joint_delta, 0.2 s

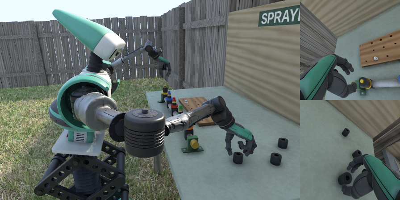R joints 102 60 -95 104 -123 64 -120, 604 -252 44, 0 -1 -100, 99 -13 1, 43, tips 15 18 125, 24 76 125, 6 76 125, -10 40 66, -21 39 59. L joints 123 97 -86 113 75 -85 37, 459 476 213, 0 -1 -100, -92 -38 0, 30, tips 15 -24 124, 24 -69 126, 6 -69 126, -10 -40 66, -22 -39 60. Torso joints 179. Base. Camera 217 -891 485, 9 95 -31, 99 -11 -5

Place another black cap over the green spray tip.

R488499496498486487509491t500504500i500495500m500495500r500500500l500500499 L500500500500500500500499t500500500i500500500m500500500r500500500l500500500 B500500500
